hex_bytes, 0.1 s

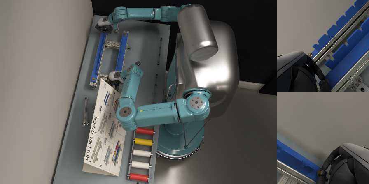R -145 1507 1096, 0 100 0, -95 0 32, 8, tips 16 31 106, 18 63 107, 7 43 70. L -62 1505 748, 0 100 0, 98 0 -21, 2, tips 20 -33 107, 18 -58 107, 7 -44 67. Base. Camera 2365, 4 91 42, 100 -4 0

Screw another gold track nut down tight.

80280380480080070EEA78008008007F18078008008008008008008008017FF81DFFF80783A8267FA7D3820800800800800800800
